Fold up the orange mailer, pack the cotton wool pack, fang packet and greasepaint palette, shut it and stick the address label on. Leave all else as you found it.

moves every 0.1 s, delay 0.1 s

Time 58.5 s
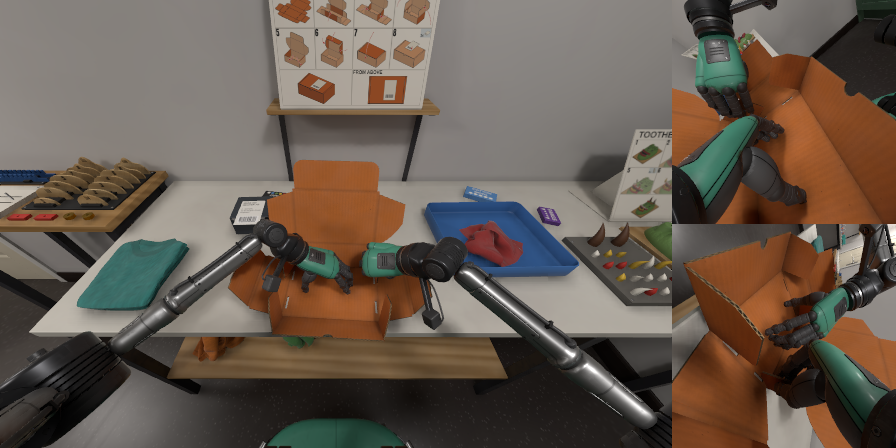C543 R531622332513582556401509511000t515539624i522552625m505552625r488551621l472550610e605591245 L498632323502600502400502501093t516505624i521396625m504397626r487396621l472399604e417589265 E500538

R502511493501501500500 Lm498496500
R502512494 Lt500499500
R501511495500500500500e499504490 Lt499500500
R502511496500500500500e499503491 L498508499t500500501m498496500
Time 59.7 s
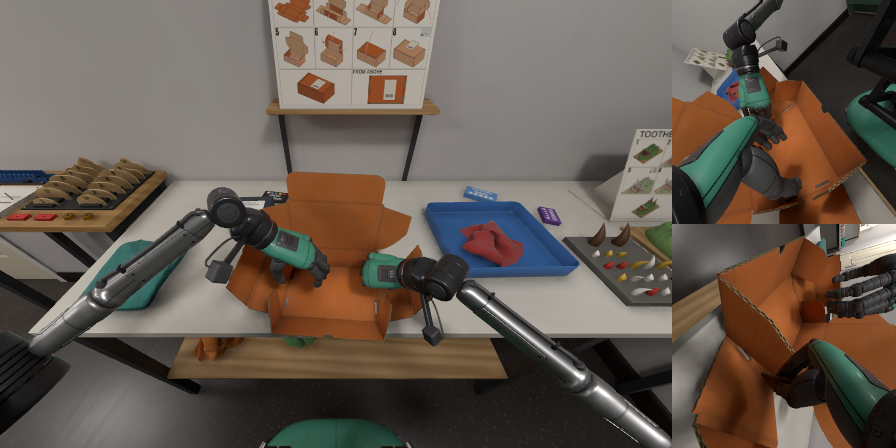C543 R531625329513580559401508511000t516539624i522552625m505553625r487551620l473550609e605592239 L480606310493599508400492503054t515486625i521417625m504415625r487418621l473421610e399579258 E500538

L469498473501501503500t500492500i500511500m500512500r500507500l499505499
Ri498489495r501498499 L479502481500501502500t500498500i500505500m500511500r500505500l500502499
L490503491t500498500i500504500m500505500r500504500l500503500
Lt500498499m500500499r500503500l500502500
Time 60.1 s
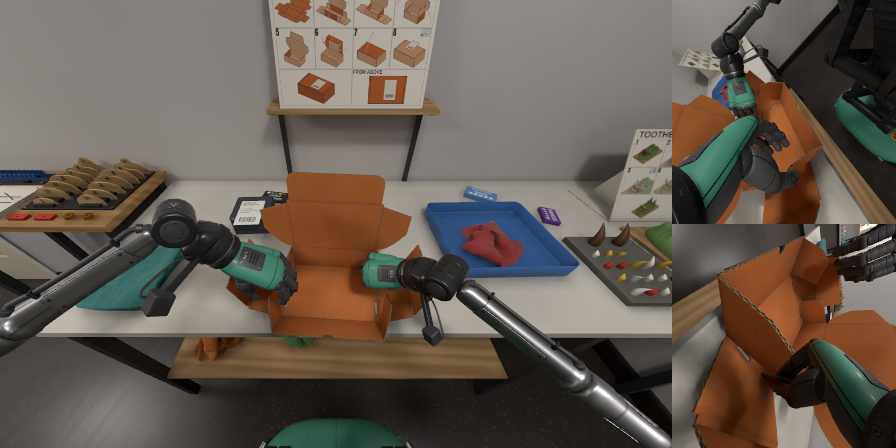C543 R531625329513580559401508511000t516539624i520552625m505553625r488552620l473550609e605592239 L470606302490599510401490504036t515479625i521427625m504428625r487427621l473424609e390573248 E500538

Lt500489497i500507499m500501499
Rr500499500 Lt499500500i500501500m500502500
Lt500502501m500502501
Lt500505501i500497501
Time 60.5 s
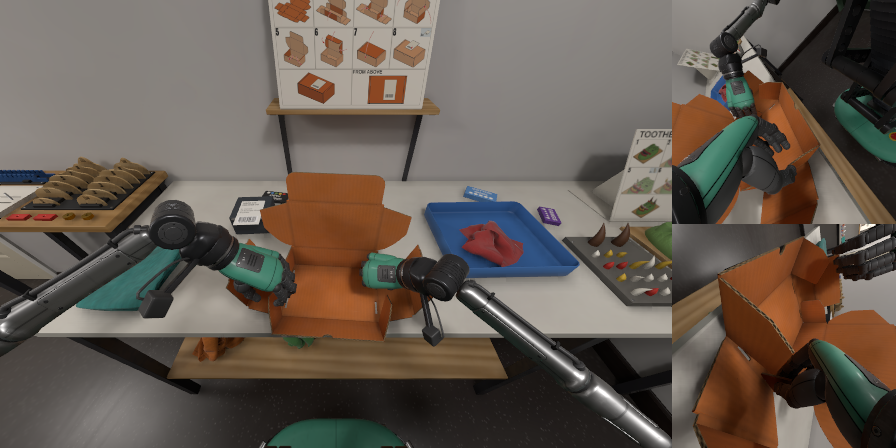C543 R531625329513580559401508511000t516540624i520552625m505553625r488552620l473550609e605592239 L470606302490599509401489504031t515475624i521430625m504429625r487428621l472426609e390573248 E500538

hold
Li500499500
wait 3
L500514500507501500500t500496500i500505500m500505500r500504500l500504500
L500527499514501499500r500505500l500505500
